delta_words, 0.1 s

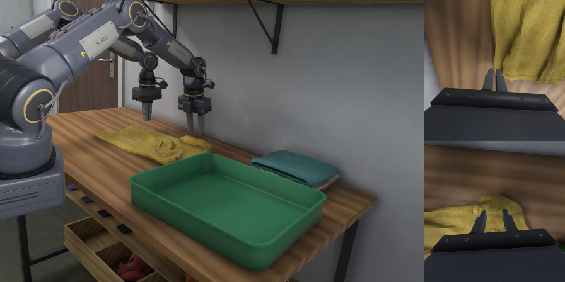R -30 324 1149, 11 99 13, 82 -1 -57, 36. L -234 335 1307, 0 100 0, -66 0 -75, 5. Base. Camera 392, 3 30 95, 100 -8 0

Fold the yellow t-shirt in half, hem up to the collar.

R left 3 down 4 away 25 tipaway 2 cw 5 tipright 1 L open 2 B500500500
